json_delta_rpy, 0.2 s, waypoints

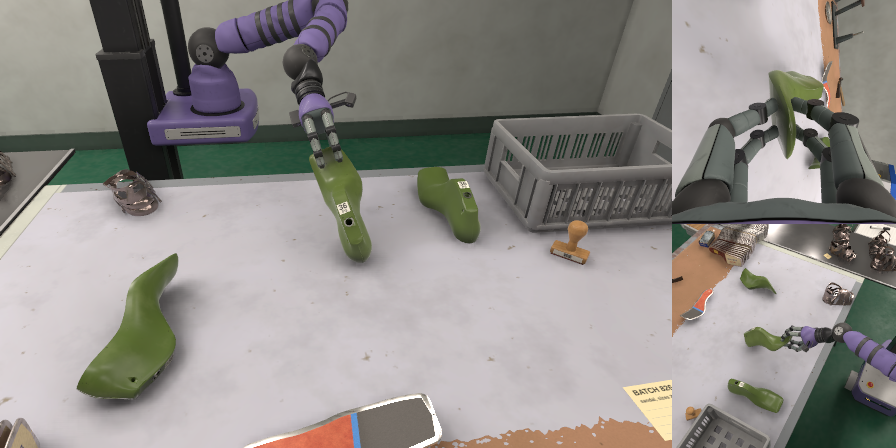R 362 -584 119, 19 -81 -56, -17 -59 79, 10, tips 18 -12 145, 18 14 146, -18 13 147, -18 -13 145. Camera 298 -1403 528, 7 82 -56, 100 -9 0

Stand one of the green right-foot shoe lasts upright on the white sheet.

{"arm": {"position": {"x": 8.8, "y": 20.8, "z": -2.3}, "rotation": {"roll": -3.5, "pitch": 7.3, "yaw": 3.3}, "grip": 0.00, "thumb": {"thumb_x": 0.0, "thumb_y": 18.1, "thumb_z": -9.0}, "index": {"index_x": 0.0, "index_y": -32.2, "index_z": -18.9}, "middle": {"middle_x": 0.0, "middle_y": -38.1, "middle_z": -26.1}, "ring": {"ring_x": 0.0, "ring_y": 33.5, "ring_z": -19.5}}}
